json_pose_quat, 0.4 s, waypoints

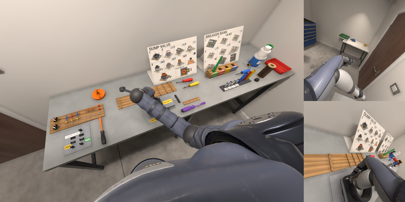R 523 -154 983, 4 -4 -100, 70 -72 6, 0, tips 15 36 124, 16 55 126, 7 45 63, -10 42 56, -22 42 51. L 398 404 1463, 74 40 -54, 48 -88 0, 96, tips 15 12 123, 21 -106 124, 4 -106 125, -13 -107 122, -28 -104 102. Base. Head -22 57. Camera 115 -26 1615, 50 -21 -84, -38 -92 0
{"right": {"position": [0.523, -0.154, 0.983], "rotation": [0.027, 0.926, 0.376, 0.012], "gripper": 0.000, "thumb": [0.015, 0.036, 0.124], "index": [0.016, 0.055, 0.126], "middle": [0.007, 0.045, 0.063], "ring": [-0.010, 0.042, 0.056], "little": [-0.022, 0.042, 0.051]}, "left": {"position": [0.398, 0.404, 1.463], "rotation": [0.119, -0.850, -0.217, -0.464], "gripper": 0.096, "thumb": [0.015, 0.012, 0.123], "index": [0.021, -0.106, 0.124], "middle": [0.004, -0.106, 0.125], "ring": [-0.013, -0.107, 0.122], "little": [-0.028, -0.104, 0.102]}, "base": [0.000, 0.000, 0.000], "head": [-0.390, 1.000]}

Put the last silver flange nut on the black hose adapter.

{"right": {"position": [0.524, -0.154, 0.966], "thumb": [0.017, 0.053, 0.119], "index": [0.019, 0.039, 0.119], "ring": [-0.011, 0.042, 0.056], "little": [-0.021, 0.041, 0.052]}, "base": [0.000, 0.000, -0.001], "head": [-0.388, 0.998]}
